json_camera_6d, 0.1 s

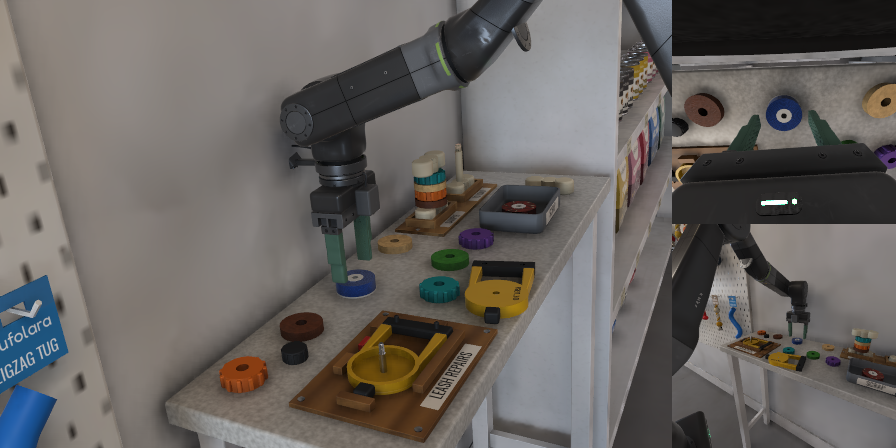R 23 54 955, 11 93 34, 46 -35 82, 69. Base. Camera 416, -11 -94 -34
{"arm": {"position": [0.023, 0.054, 0.955], "rotation": [-0.881, -0.062, 0.469, 0.459, -0.350, 0.817], "gripper": 0.069}, "base": [0.000, 0.000, 0.000]}

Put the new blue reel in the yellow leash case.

{"arm": {"position": [0.024, 0.056, 0.956], "rotation": [-0.881, -0.063, 0.468, 0.459, -0.350, 0.817], "gripper": 0.069}, "base": [0.000, 0.000, 0.000]}
